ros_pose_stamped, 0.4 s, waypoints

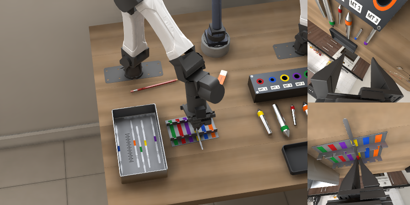R 330 -137 21, 43 3 -90, -7 100 0, 7. L 310 329 108, 62 -29 -73, -9 90 -43, 75. Camera 1182 -359 1363, -58 6 -81, 15 99 -3
right_pose: {position: {x: 0.3302, y: -0.1371, z: 0.0206}, orientation: {x: -0.034, y: 0.975, z: 0.008, w: 0.220}}
right_gripper: {position: 0.0066}
left_pose: {position: {x: 0.3097, y: 0.3285, z: 0.1081}, orientation: {x: -0.115, y: 0.924, z: -0.194, w: 0.310}}
left_gripper: {position: 0.0750}

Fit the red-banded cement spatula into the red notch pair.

right_pose: {position: {x: 0.3314, y: -0.1363, z: 0.0215}, orientation: {x: -0.034, y: 0.975, z: 0.008, w: 0.220}}
right_gripper: {position: 0.0000}
